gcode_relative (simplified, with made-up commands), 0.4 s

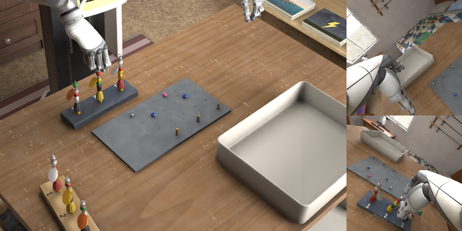R 531 -228 155, 2 7 -100, 99 14 3, 12, tips 16 30 122, 18 71 124, 7 47 80, -11 44 71. L 678 135 323, 0 0 -100, -100 0 0, 104, tips 9 10 133, 25 -112 135, 6 -113 135, -11 -113 131. Camera 1686 -809 1203, -58 43 -69, 56 83 5

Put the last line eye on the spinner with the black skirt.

T1 G91 G1 X36.8 Y19.9 Z26.4 A1.9 B0.4 C4.1 S12.4
T2 G91 G1 X-0.3 Y0.0 Z0.2
